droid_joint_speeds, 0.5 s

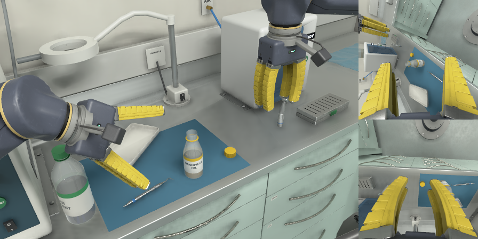R joints 96 25 -84 105 -123 119 -151, 539 -61 225, -1 0 -100, -20 98 0, 51. L joints 68 77 -64 126 -79 61 -114, 461 249 228, 17 -77 -62, -62 40 -68, 110. Camera -9 295 581, 83 -18 -53, -26 -96 -7

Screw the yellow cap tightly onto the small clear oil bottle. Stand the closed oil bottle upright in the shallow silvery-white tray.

[-0.10, -0.20, -0.12, -0.41, -0.05, -0.17, -0.14, 0.54, -0.69, -0.01, 0.04, 0.10, 0.78, -1.20, -0.12, 0.27]
